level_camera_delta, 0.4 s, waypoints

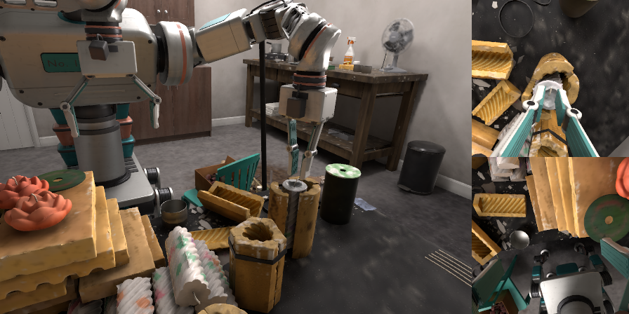R -247 185 584, 0 100 0, -89 0 -46, 144. L 147 261 581, 0 100 0, 74 0 -67, 18. Camera 1071, 1 38 93, 100 -2 0

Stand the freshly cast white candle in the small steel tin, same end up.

R500500500500500500501 L500518500500502500500
